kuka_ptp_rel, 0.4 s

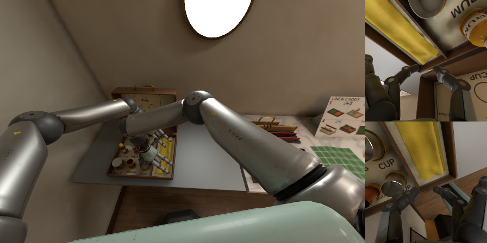R joints 87 -19 -119 66 -71 17 -67, 428 113 100, -15 -13 -98, -44 -88 19, 29, tips 0 -24 145, 23 103 129, 0 22 147, -23 100 132. L joints 82 25 -106 74 -51 8 -6, 621 80 105, 7 -35 -94, 84 53 -13, 28, tips 0 24 145, 23 -102 129, 0 -22 146, -23 -103 129. Torso joints 862. Base. Head -8 48. Camera 135 -8 767, 66 -9 -75, -14 -99 0

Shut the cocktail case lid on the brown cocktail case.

R: PTP_REL {A1 3.56, A2 1.13, A3 3.08, A4 3.10, A5 -2.47, A6 1.37, A7 1.05}
R: GRIP(28.3)
L: PTP_REL {A1 2.86, A2 2.71, A3 1.76, A4 5.33, A5 -3.01, A6 -0.35, A7 1.83}
L: GRIP(28.3)
